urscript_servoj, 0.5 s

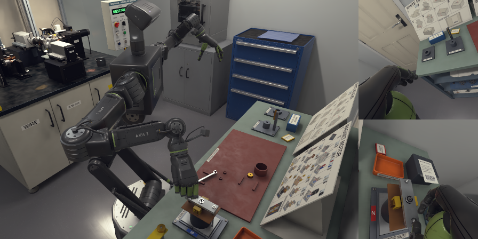R joints 111 105 -113 130 47 -90 88, 314 -509 123, 0 0 -100, 45 -89 0, 6, tips 17 32 107, 18 62 107, 6 43 74, -10 40 66, -22 39 59. L joints 82 83 -40 137 91 -98 52, 332 302 306, 0 0 -100, -100 0 0, 96, tips 15 12 123, 21 -106 124, 4 -106 125, -13 -107 122, -28 -104 102. Torso joints 437. Base. Camera 376 -1083 775, -13 84 -53, 99 15 -1
servoj([1.9358, 1.8387, -1.9729, 2.2677, 0.8178, -1.5795, 1.5415]) # right
rq_move(240) # right
set_thumb([0.017, 0.032, 0.107]) # right
set_index([0.018, 0.062, 0.107]) # right
set_middle([0.006, 0.043, 0.074]) # right
set_ring([-0.010, 0.040, 0.066]) # right
set_little([-0.022, 0.039, 0.059]) # right
servoj([1.4303, 1.4421, -0.6917, 2.3832, 1.5796, -1.7056, 0.9008]) # left
rq_move(0) # left
set_thumb([0.015, 0.012, 0.123]) # left
set_index([0.021, -0.106, 0.124]) # left
set_middle([0.004, -0.106, 0.125]) # left
set_ring([-0.013, -0.107, 0.122]) # left
set_little([-0.028, -0.104, 0.102]) # left
set_torso([0.437])
set_base([0.000, 0.000, 0.0000])

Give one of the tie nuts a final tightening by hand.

servoj([2.0180, 1.9251, -1.8523, 2.2022, 0.9936, -1.4209, 0.9935]) # right
rq_move(239) # right
set_ring([-0.010, 0.040, 0.065]) # right
set_little([-0.021, 0.039, 0.059]) # right
servoj([1.4295, 1.4429, -0.6920, 2.3837, 1.5791, -1.7042, 0.9008]) # left
set_base([0.000, 0.000, 0.0001])
